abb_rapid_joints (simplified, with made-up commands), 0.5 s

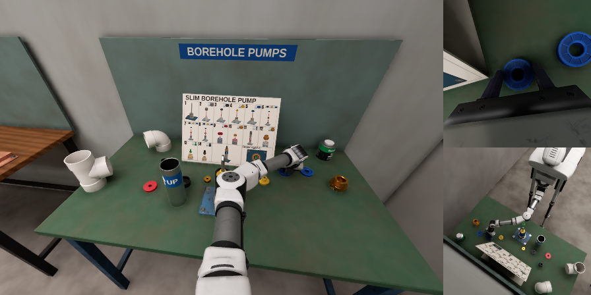R joints -7 78 89 61 124 65 -52, 946 -273 19, 50 -7 -86, -13 -99 0, 61. Torso joints 689. Base. Head 5 36. Camera 257 8 649, 80 7 -59, 9 -100 0
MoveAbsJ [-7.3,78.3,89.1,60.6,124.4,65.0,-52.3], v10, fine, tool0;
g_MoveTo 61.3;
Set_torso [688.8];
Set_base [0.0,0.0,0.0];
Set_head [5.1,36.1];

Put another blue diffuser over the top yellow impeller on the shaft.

MoveAbsJ [-15.3,82.7,87.6,77.7,123.1,73.7,-58.0], v200, fine, tool0;
g_MoveTo 53.0;
Set_base [-0.2,0.2,0.0];
